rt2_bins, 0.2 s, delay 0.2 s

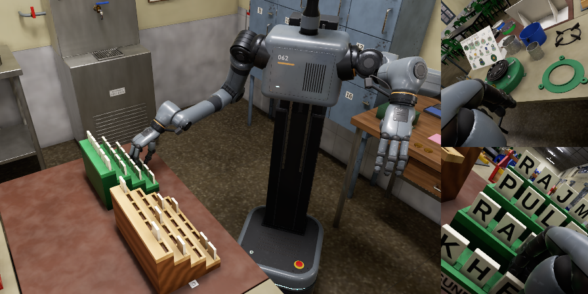R 378 -534 66, 20 -11 -97, 79 -56 23, 16, tips 16 30 123, 25 63 124, 6 63 124, -13 40 64. L 519 277 380, 0 0 -100, -100 0 0, 96, tips 17 13 122, 29 -106 123, 6 -107 125, -18 -107 121. Camera 1431 130 954, -79 -26 -56, -32 95 1

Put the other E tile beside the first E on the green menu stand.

0 128 128 140 128 128 128 212 128 128 128 128 128 128 128 128 128 128 128 129 128 128 128 128 128 128 0 128 128 128 128 128 128 128 128 128 128 128 128
